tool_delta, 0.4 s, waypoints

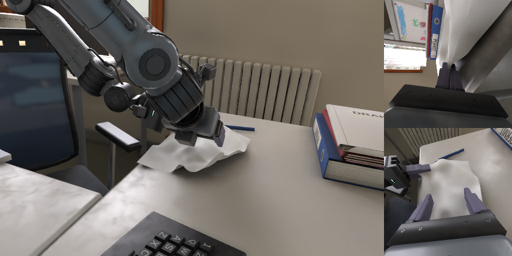R 38 240 580, 27 62 74, 94 0 -35, 76. L 23 271 726, 96 26 -13, -25 97 4, 6. Base. Camera 291, 3 36 93, 100 -7 0

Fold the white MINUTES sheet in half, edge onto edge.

R478500521499500500500 L500500500500502500495 B500500500
